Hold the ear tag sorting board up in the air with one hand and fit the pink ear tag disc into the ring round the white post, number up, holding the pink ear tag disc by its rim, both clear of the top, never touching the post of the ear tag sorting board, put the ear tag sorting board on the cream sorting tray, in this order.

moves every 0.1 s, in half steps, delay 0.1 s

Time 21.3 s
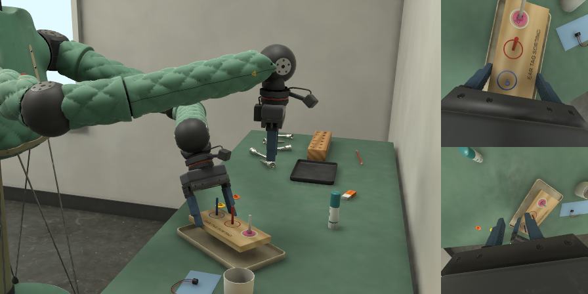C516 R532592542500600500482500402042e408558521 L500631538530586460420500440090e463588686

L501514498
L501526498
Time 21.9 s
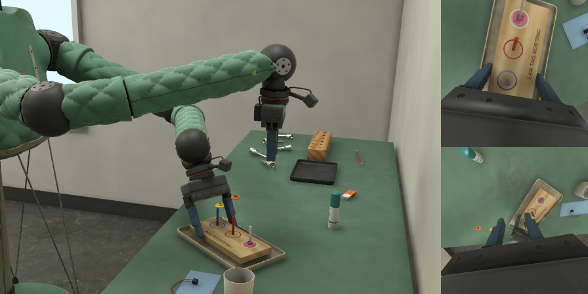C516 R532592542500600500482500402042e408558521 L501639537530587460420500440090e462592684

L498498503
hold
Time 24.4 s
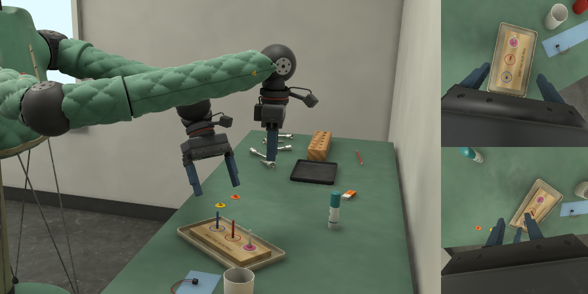C516 R532592543500600500482500402042e408557521 L501611537530586460420500440100e465577684

hold
hold
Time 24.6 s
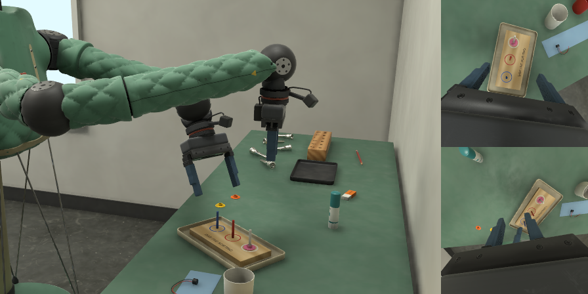C516 R532592543500600500482500402042e408557521 L501611537530586460420500440100e465577684

hold
hold
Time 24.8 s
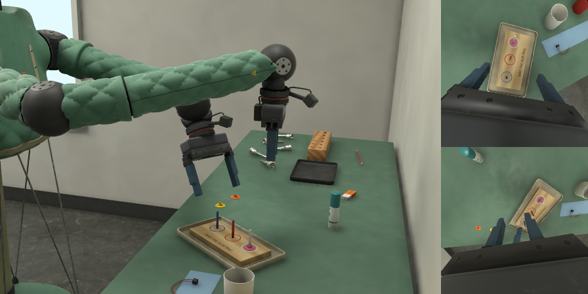C516 R532592543500600500482500402042e408557521 L501611537530586460420500440100e465577684

done
